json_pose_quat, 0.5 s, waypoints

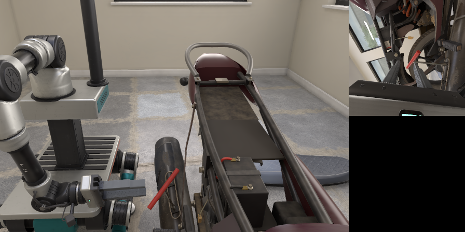R 346 342 599, -8 100 0, -42 -3 -91, 48. Camera 988 416 1145, -90 3 -43, 4 100 0
{"arm": {"position": [0.346, 0.342, 0.599], "rotation": [0.685, -0.694, 0.126, 0.181], "gripper": 0.048}}

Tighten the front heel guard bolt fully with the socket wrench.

{"arm": {"position": [0.348, 0.359, 0.617], "rotation": [0.527, -0.806, 0.193, 0.186], "gripper": 0.054}}
